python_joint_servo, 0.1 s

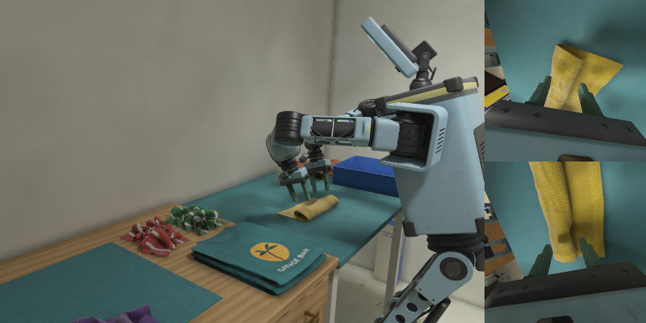R joints 111 21 -117 84 -61 66 -36, 451 -77 880, -33 19 -93, 94 -1 -33, 52. L joints 110 24 -117 86 119 -66 -37, 450 94 879, -33 -20 -92, 94 1 -34, 52. Torso joints 467. Base. Camera -260 1378 1381, 60 -76 -24, -78 -63 2
right.servo_j([1.932, 0.366, -2.040, 1.471, -1.060, 1.148, -0.635])
right.gripper.move(0.052)
left.servo_j([1.928, 0.420, -2.036, 1.502, 2.073, -1.143, -0.648])
left.gripper.move(0.052)
torso.move(0.467)
base.move(0.000, 0.000, 0.000)

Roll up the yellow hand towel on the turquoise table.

right.servo_j([1.999, 0.405, -2.089, 1.646, -1.210, 1.003, -0.492])
right.gripper.move(0.056)
left.servo_j([1.992, 0.458, -2.080, 1.671, 1.918, -1.010, -0.505])
left.gripper.move(0.056)
